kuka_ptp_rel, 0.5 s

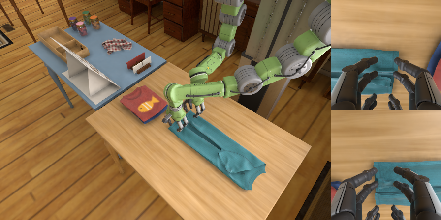R joints -12 -34 31 104 138 122 60, 330 -150 51, 5 0 -100, 0 100 0, 36, tips 18 -26 146, 18 26 147, -18 26 146, -18 -26 147. L joints -42 26 22 41 146 110 -82, 457 -155 54, -6 0 -100, 2 -100 0, 36, tips 18 26 147, 18 -26 147, -18 -26 147, -18 26 147. Torso joints 783. Base. Camera 934 279 972, -43 -46 -78, -70 71 -4

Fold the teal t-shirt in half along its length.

R: PTP_REL {A1 -0.07, A2 0.01, A3 0.05, A4 0.01, A5 -0.07, A6 0.10, A7 0.01}
R: GRIP(35.9)
L: PTP_REL {A1 -0.37, A2 1.16, A3 -0.90, A4 -1.09, A5 0.29, A6 -0.77, A7 -0.04}
L: GRIP(35.9)
